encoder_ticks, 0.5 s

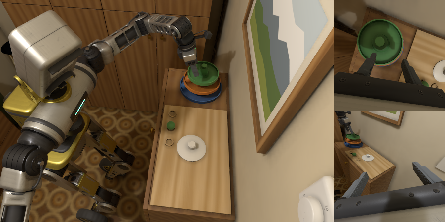R joints 10 60 52 110 117 -90 132, 352 -382 286, 66 71 -25, 73 -53 42, 110. L joints 91 67 -63 108 -98 104 51, 453 348 161, 33 9 -94, 25 -97 0, 62. Torso joints 383. Base. Camera 522 -406 881, -14 57 -81, 97 26 1
2167,2727,2636,3298,3377,1022,3555,110,3078,2811,1333,3272,932,3236,2630,62,383,0,0,2048

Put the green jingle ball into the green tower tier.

2166,2726,2636,3298,3377,1022,3555,110,3080,2716,1323,3423,1000,3228,2710,62,383,0,0,2048
